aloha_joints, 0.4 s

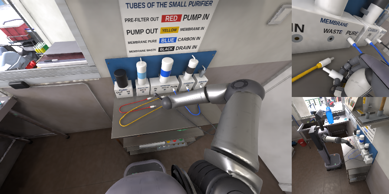R joints 112 43 33 112 39 60 -22, 525 -213 11, 32 20 -93, 54 -84 0, 2, tips 15 28 90, 15 47 91, 5 37 53, -8 36 47. Torso joints 722. Base. Head -8 52. Camera 126 -12 608, 61 -8 -79, -14 -99 0
[1.957, 0.756, 0.569, 1.961, 0.688, 1.045, -0.388, 0.03, 0.015, 0.028, 0.090, 0.015, 0.047, 0.091, 0.005, 0.037, 0.053, -0.008, 0.036, 0.047, 0.722, 0.000, 0.000, 0.000, -0.139, 0.908]

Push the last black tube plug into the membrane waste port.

[2.029, 0.706, 0.631, 1.941, 0.955, 1.227, -0.333, 0.00, 0.016, 0.037, 0.087, 0.017, 0.038, 0.087, 0.005, 0.038, 0.052, -0.008, 0.036, 0.047, 0.722, 0.000, 0.000, 0.000, -0.138, 0.907]
